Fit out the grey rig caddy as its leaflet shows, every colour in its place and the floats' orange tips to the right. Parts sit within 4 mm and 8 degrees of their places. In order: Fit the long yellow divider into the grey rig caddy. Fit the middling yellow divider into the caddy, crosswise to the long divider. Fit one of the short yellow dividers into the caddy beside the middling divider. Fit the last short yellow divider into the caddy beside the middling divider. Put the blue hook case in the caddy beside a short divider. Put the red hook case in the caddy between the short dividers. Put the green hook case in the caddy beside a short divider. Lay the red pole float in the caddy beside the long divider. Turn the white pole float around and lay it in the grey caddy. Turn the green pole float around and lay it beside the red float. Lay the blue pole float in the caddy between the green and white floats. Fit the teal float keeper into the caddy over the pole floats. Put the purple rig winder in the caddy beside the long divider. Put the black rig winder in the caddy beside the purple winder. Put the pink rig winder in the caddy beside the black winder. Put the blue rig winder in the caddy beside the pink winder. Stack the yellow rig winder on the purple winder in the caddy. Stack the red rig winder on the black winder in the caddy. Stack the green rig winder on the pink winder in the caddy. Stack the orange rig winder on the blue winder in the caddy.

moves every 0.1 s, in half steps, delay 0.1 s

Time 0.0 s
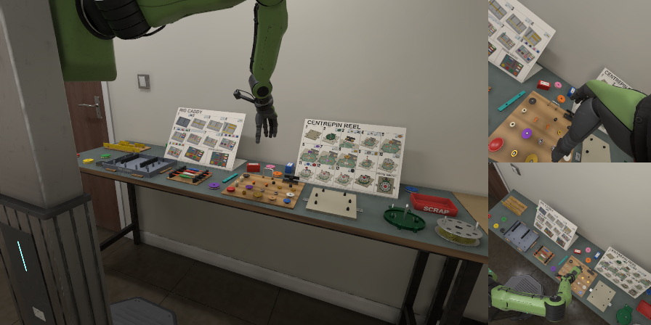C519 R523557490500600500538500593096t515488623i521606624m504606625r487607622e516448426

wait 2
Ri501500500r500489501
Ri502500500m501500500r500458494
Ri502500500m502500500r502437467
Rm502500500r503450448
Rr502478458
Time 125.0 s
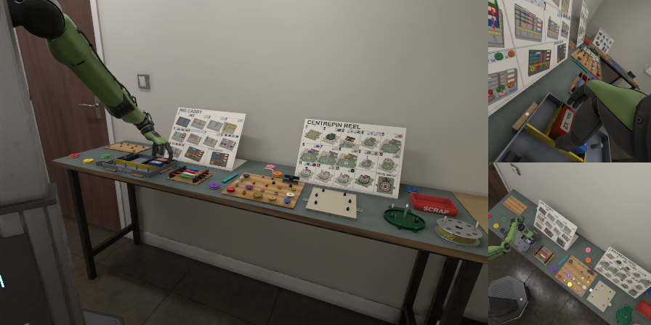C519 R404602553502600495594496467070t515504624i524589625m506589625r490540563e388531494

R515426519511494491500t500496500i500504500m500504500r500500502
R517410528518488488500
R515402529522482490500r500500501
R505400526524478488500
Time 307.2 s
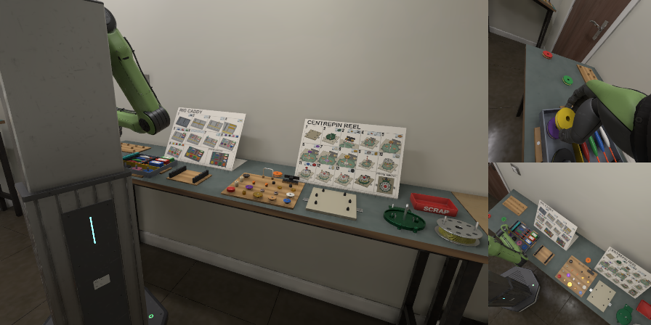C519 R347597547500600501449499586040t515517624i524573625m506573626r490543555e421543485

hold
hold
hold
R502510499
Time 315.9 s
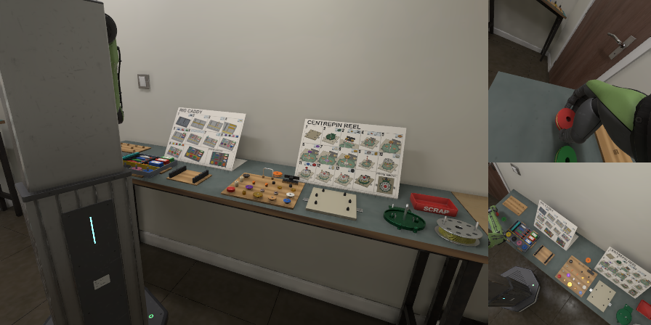C519 R302600586505600505440499580040t515517624i524573625m506573625r490542556e365545514

R606494493508510494500
R606492485508508494500
R604490478508506494500
R603488469508504494500
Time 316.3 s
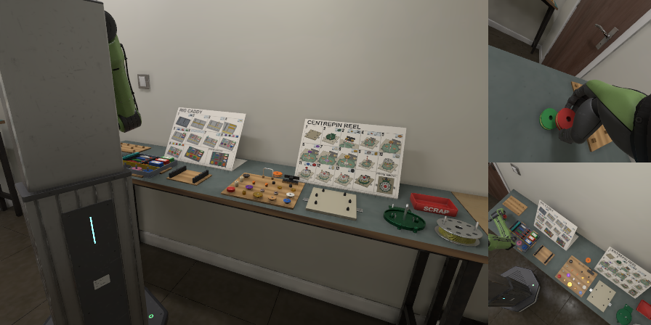C519 R324599584509599510445497583040t515517624i524573625m506573625r490543556e385548510

R598484462506504495500
R593482452506500495500
R587480442505498497500
R578480431502494499500
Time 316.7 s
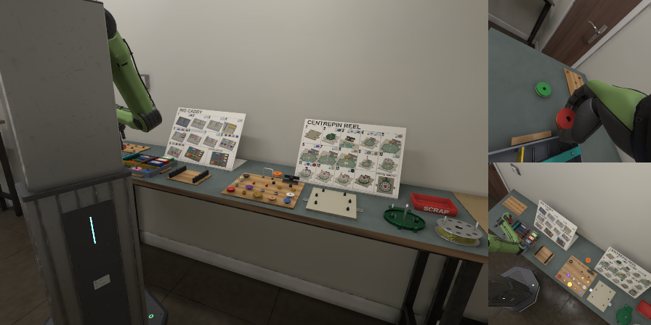C519 R344596576512598514446494584040t515517624i524573625m506573625r490543556e408546505

R568482422498494499500
R558484413495492503500
R550488406492494506500
R543500402487496509500
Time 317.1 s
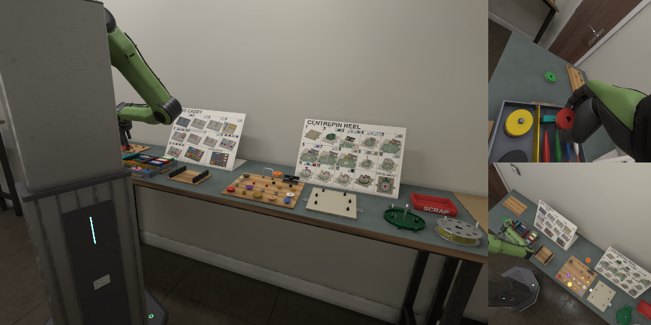C519 R358592560510599514442494581040t515517624i524573625m506573625r490543556e430536499

R534514404482500512500
R520530424484506512500t501516497i499494499m500493498
R505538447486510513500t501513498i499495499m500494498
R499530473
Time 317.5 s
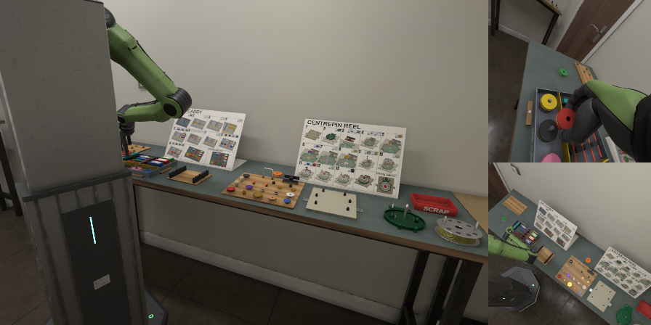C519 R363595543502600503443498582040t515517624i524573625m506573625r490543556e441528491

hold
R501502498500500500500
hold
hold
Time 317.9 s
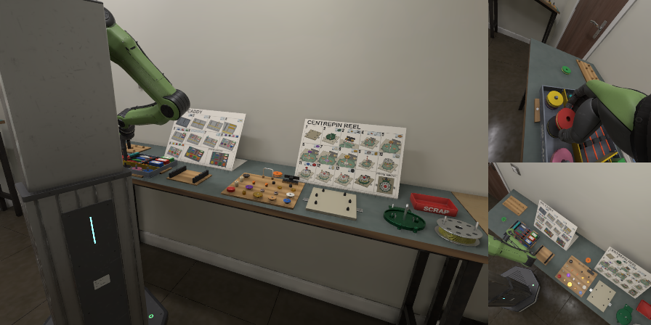C519 R363598540500600501445499584041t515517624i524573625m506573625r490543556e440530487

hold
R498510499
R500518500500502500500
R499520502
R500514500
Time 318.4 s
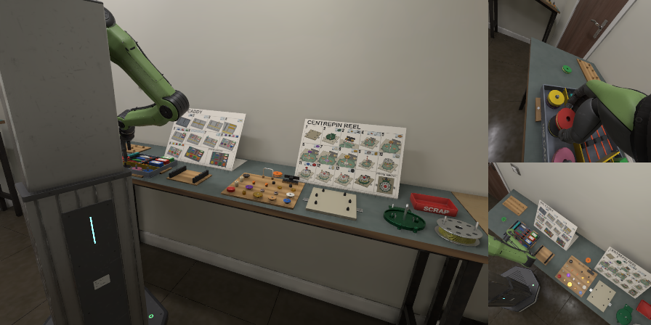C519 R363600540500600500445499584041t515517624i524573625m506573625r490543556e439531486

R500512500500500500500
R500510500
R500510500
R500508500
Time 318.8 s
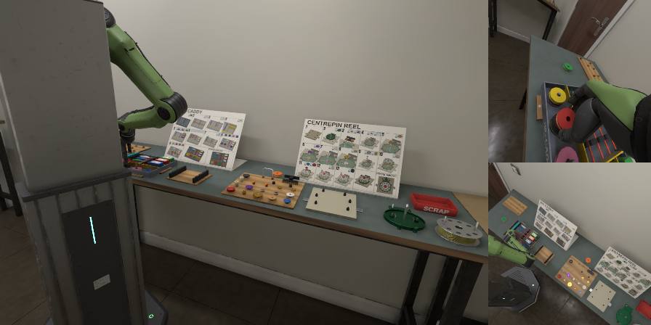C519 R363603541500600500446500584041t515517624i524573625m506573625r490543556e438532485

hold
R500502500
hold
hold
R498508499
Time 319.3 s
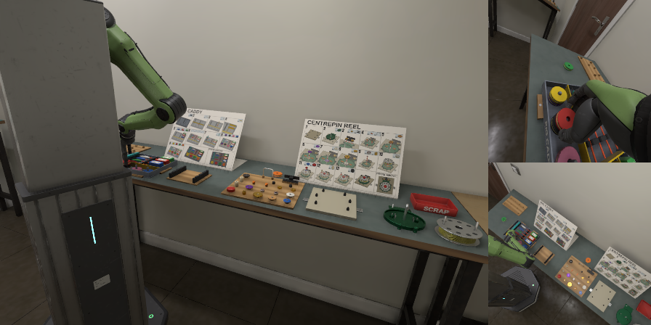C519 R363604541500600500446500584041t515517624i524573625m506573625r490543556e437532484

R498516499
R498516499501498498500
R500512500
R500508500500500500500
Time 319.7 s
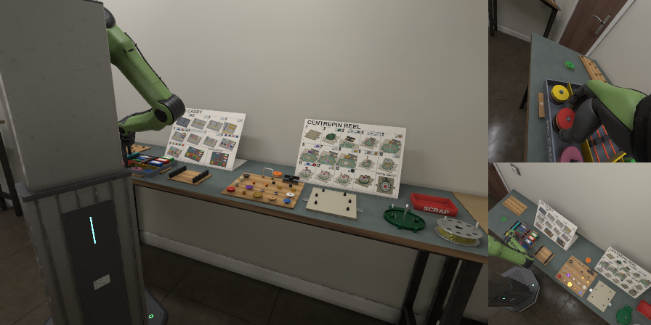C519 R363606540500600500445500584041t515517624i524573625m506573625r490543556e436534483

hold
hold
hold
Rt500507499i500497499m500497499
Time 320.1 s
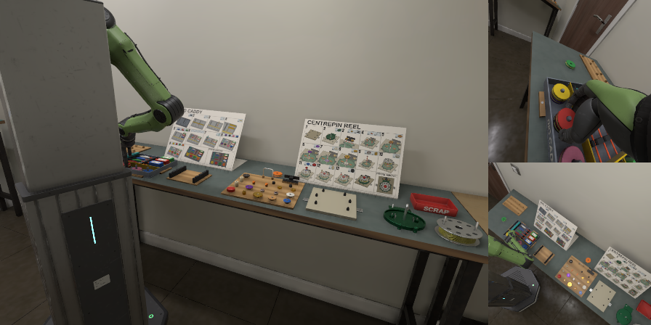C519 R363607541500600500445500584041t515517624i524573625m506573625r490543556e436534483

Rt499500500i500499500m500499500
Rt500498500i500501500m500501500
Rt500497500i500503500m500503500
Rt500497500i500504500m500504500
